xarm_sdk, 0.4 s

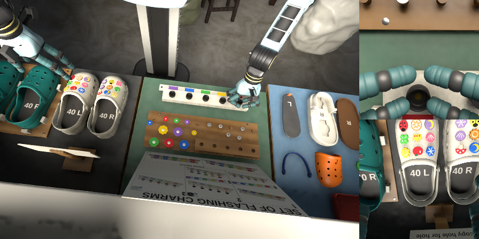R 465 -210 240, 0 0 -100, 0 100 0, 112, tips 19 -66 131, 19 66 131, -19 66 131, -19 -66 131. L 374 425 32, 34 2 -94, 5 -100 0, 6, tips 19 12 107, 19 -10 107, -19 -17 109, -19 15 109. Base. Camera 735 189 710, -36 0 -93, -15 99 6
right.set_servo_cartesian([465.3, -210.3, 239.6, -180.0, -0.1, -180.0])
right.set_gripper_position(850)
right.move_thumb(18.6, -65.9, 131.2)
right.move_index(18.6, 65.7, 131.2)
right.move_middle(-18.6, 65.7, 131.2)
right.move_ring(-18.6, -65.7, 131.2)
left.set_servo_cartesian([374.3, 425.1, 32.2, -179.8, -19.7, 2.6])
left.set_gripper_position(43)
left.move_thumb(18.6, 11.6, 107.4)
left.move_index(18.6, -10.2, 106.6)
left.move_middle(-18.6, -16.6, 108.6)
left.move_ring(-18.6, 15.2, 109.2)
base.move(0.0, 0.0, 0.0)

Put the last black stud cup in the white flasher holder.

right.set_servo_cartesian([465.3, -210.2, 239.7, -180.0, -0.1, -180.0])
left.set_servo_cartesian([373.8, 425.6, 33.2, -179.8, -19.7, 2.6])
left.set_gripper_position(220)
left.move_thumb(18.6, 22.3, 108.9)
left.move_index(18.6, -22.6, 108.7)
left.move_middle(-18.6, -22.6, 108.6)
left.move_ring(-18.6, 22.3, 109.1)
base.move(0.0, -0.1, 0.0)
